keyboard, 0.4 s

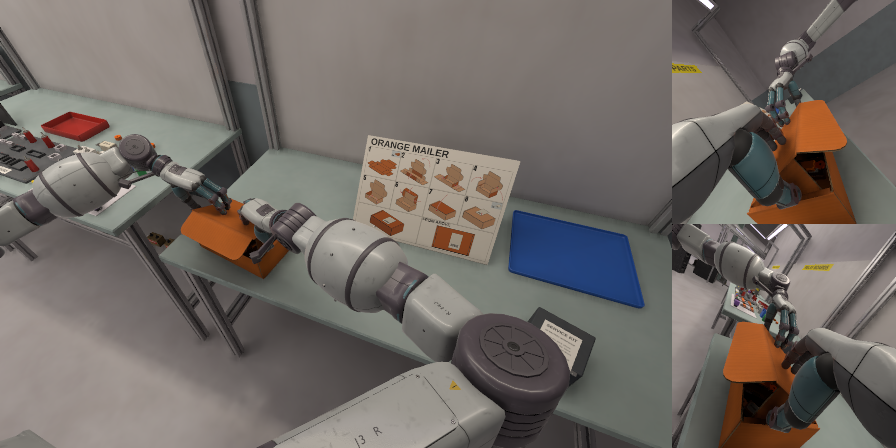R -239 645 620, -25 91 32, -57 -41 71, 75, tips 22 11 154, 30 106 154, 6 107 154. L -393 646 719, 39 91 -12, -87 41 27, 75, tips 22 -11 153, 29 -107 155, 6 -105 154. Base. Camera 772, -2 71 71, 100 3 0

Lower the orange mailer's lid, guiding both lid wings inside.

R> s1 k1 l1 z5 thumb -1 -4 -1 index 0 4 0 middle 0 2 0 L> d1 f1 j1 z5 thumb 1 5 0 index 1 -5 0 middle 0 -4 0
